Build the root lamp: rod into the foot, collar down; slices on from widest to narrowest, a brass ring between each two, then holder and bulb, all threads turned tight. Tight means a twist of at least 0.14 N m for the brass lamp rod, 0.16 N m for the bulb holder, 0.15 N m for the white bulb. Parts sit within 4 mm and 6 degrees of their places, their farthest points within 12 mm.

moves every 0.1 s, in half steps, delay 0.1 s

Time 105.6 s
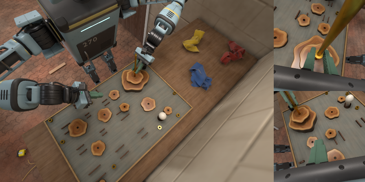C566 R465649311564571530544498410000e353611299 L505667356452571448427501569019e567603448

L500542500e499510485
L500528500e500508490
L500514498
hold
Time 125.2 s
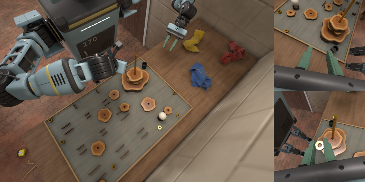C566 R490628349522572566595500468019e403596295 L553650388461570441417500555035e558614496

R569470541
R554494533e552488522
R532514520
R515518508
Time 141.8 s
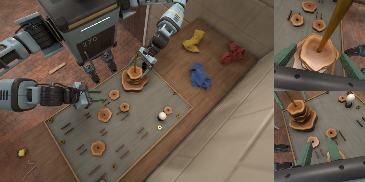C566 R465650311563571531545499411035e353605300 L508664359444570457440501580108e567604449

L586476493502492500500e501504529
L596498475502492500500e501508502
L599518463500492500500
L597530461500490500500
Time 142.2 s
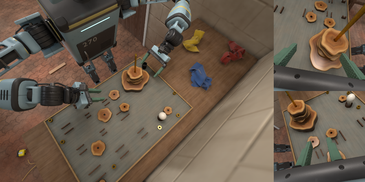C566 R465650311563571531545499411035e353605300 L528661356446571454436500576108e568605456

L597536463500490500500
L597538463500490500500
L595542465500490498500
L593542464500490498500e498526456
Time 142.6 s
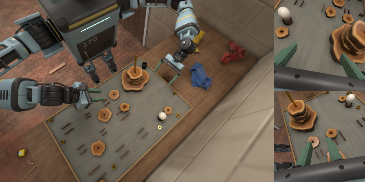C566 R465650311563571531545499411035e353605300 L549669348449570450430500572108e568612450

L590542466500490500500e495526452
L586538467500492500500
L574534472499494498500
L556526478499494498500
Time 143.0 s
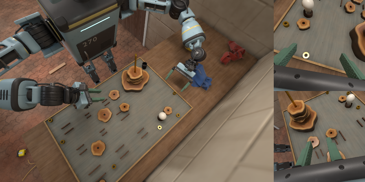C566 R465650311563571531545499411035e353605300 L569677340452571448426500567108e567619439

L536516486
hold
hold
hold
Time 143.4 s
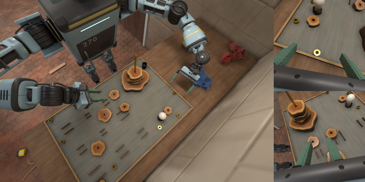C566 R465650311563571531545499411035e353605300 L575680338454571447425501566108e566623433

L502500500
hold
L499502498500500500460
L492508490500502500460
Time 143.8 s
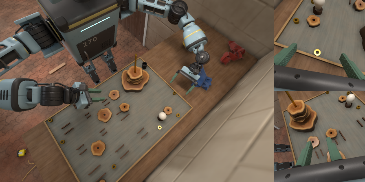C566 R465650311563571531545499411035e353605300 L575680338454571447425501566108e566623433

L489514487500502500460
L489516487500504500460
L490518489500504500460
L492520492500502500468
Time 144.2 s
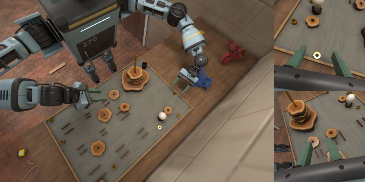C566 R465650311563571531545499411035e353605300 L573683335453571448426501568057e565625431

L495520495500502500500
L497520495500504500500
L499522498
L500524500
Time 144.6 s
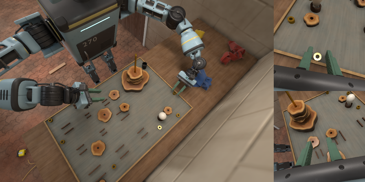C566 R465650311563571531545499411035e353605300 L572688334452571449428501569032e564628428

L500522500
L500522500
L500516500
L500508500
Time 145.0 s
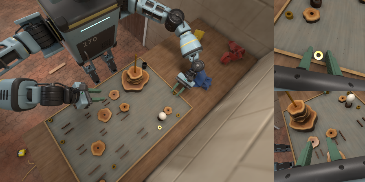C566 R465650311563571531545499411035e353605300 L572693334452571449428501569032e563631426

hold
hold
L500500500500502500468
hold
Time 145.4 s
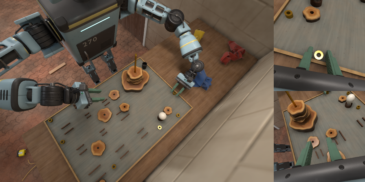C566 R465650311563571531545499411035e353605300 L572693334452571449428501570030e563631426

L500500500
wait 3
L500496500
L500474500
L495450503
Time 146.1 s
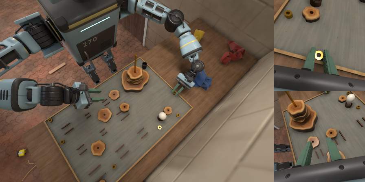C566 R465650311563571531545499411035e353605300 L572693334451571449429501570019e563631426

L475432509e517450535
L456426514e518442547
L444424520e515442551
L438424520
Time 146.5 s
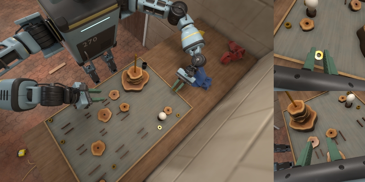C566 R465650311563571531545499411035e353605300 L567680336451571449428501570019e566622433

L435422522
L433424521
L433424521500498502500
L433424521
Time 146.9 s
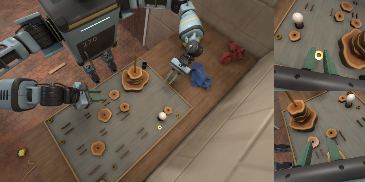C566 R465650311563571531545499411035e353605300 L553663341451571449428501570019e567610443

L435424522e494450527
L436424520
L436422520
L433422521
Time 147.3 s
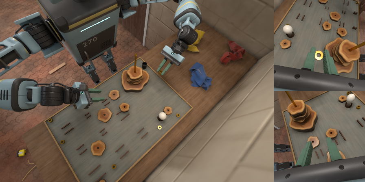C566 R465650311563571531545499411035e353605300 L538646345452570448427501569019e566600450

L433424521
L435424522
L431428523e481452510
L429438522e479450511
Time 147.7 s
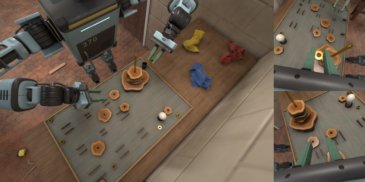C566 R465650311563571531545499411035e353605300 L523629350451570448427501569019e564591454

L429462522500500500500e484464509
L435490522e489478504
L456504512
L478520507
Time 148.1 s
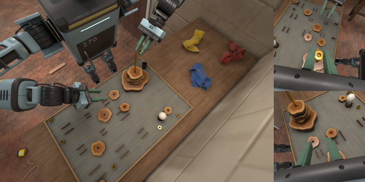C566 R465650311563571531545499411035e353605300 L508620355452570448427501569019e560582456

L493518503
L500506500
hold
hold
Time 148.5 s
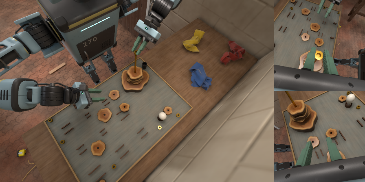C566 R465650311563571531545499411035e353605300 L505623356451570448427501569019e560582456

L500502500
L499504498
L499508498
L498510500
L500510500
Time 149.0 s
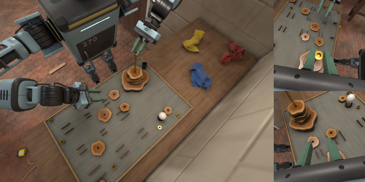C566 R465650311563571531545499411035e353605300 L505624356451570448427501569019e560582455

hold
L500502500
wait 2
L500502500
L500506500
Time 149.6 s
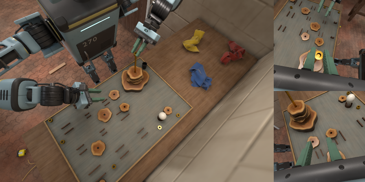C566 R465650311563571531545499411035e353605300 L505625356451570448427501569019e560583455

L500512500
L500516500
hold
hold
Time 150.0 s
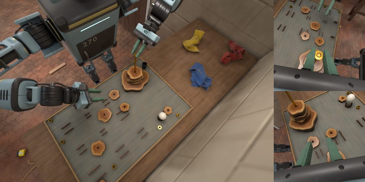C566 R465650311563571531545499411035e353605300 L505628356451570448427501569019e561583455

L500500500
hold
L500504500
L500520500
L502542500
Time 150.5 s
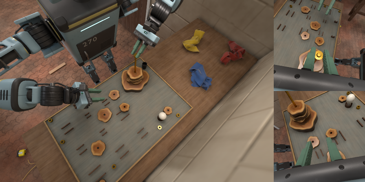C566 R465650311563571531545499411035e353605300 L505628356451570448427501569019e561584455

L502566500
L500582500e508518485
L500590500
L500592500
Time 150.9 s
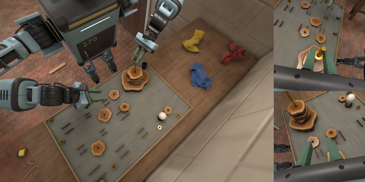C566 R465650311563571531545499411035e353605300 L505642356451570448427500569019e562587453

L500584500
L500572500
L500552500
L500532500
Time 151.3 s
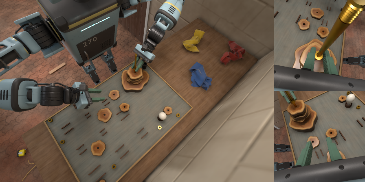C566 R465650311563571531545499411035e353605300 L505660356451570448427501569019e564593448

L500516500
hold
hold
hold
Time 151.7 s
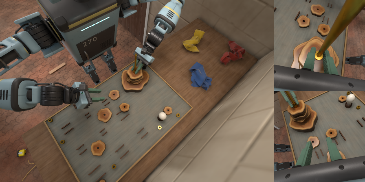C566 R465650311563571531545499411035e353605300 L505664356451570448427501569019e565595446

R499520487500500500540 L500502500502500500516
R495540476500496500540
R491552469500478500540 L500502500500500498500
R489558467500458500540 L502498500
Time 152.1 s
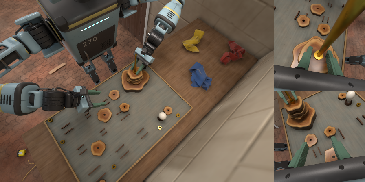C566 R464656308562571534548499412065e354607300 L505665356451570448427500569035e565595446

R488568462500444502538 L512484511
R489570460500438502500 L523468524e503498550
R490566465500440500500 L539460536500496500500
R489560469500446500500 L553458545500494500500
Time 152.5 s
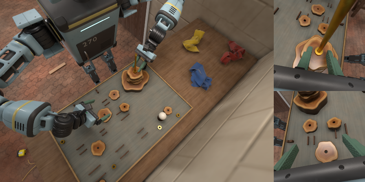C566 R462670300542571556580500440110e365613294 L508660359452571448427501568035e565594451

R490548473498462500500 L566468550500492502500
R495536478498480500500e539508493 L576482551500490502500
R497520487e519502496 L582490552500490500500
R499506496500498500500 L582490552502492500500
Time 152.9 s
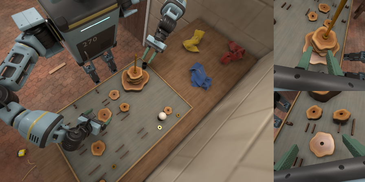C566 R460680294527571565592500461110e378617291 L524654370455570444422500563035e565600472

L582486552502492500500
L583490550500492500500
L577490547500492498500
L568492543502492500500
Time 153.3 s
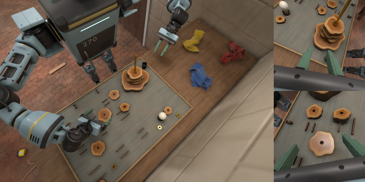C566 R460680294527571565592500462110e379617291 L542652381458570442419500558035e561609489

L554494533500494500500
L540496524
L522498513
L507498504
